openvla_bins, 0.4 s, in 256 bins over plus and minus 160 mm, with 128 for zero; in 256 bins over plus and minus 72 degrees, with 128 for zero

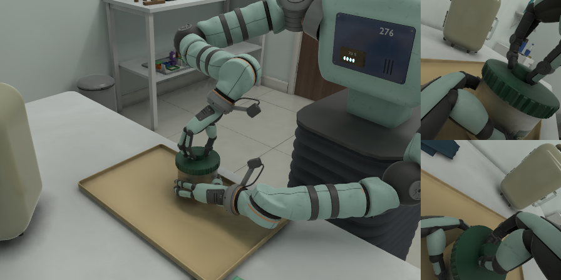R -25 33 888, -2 87 49, -93 16 -32, 21, tips 8 22 104, 14 54 104, 4 58 105. L -29 97 924, -27 -19 94, 96 -12 25, 81, tips 14 11 103, 18 -89 104, 3 -88 105. Base. Camera 573, 3 -87 -49

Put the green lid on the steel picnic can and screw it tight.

129 129 127 127 158 145 20 128 127 129 128 129 128 128 128 128 128 128 128 128 128 128 228 128 128 128 128 128 128 128 128 128 128 128 128
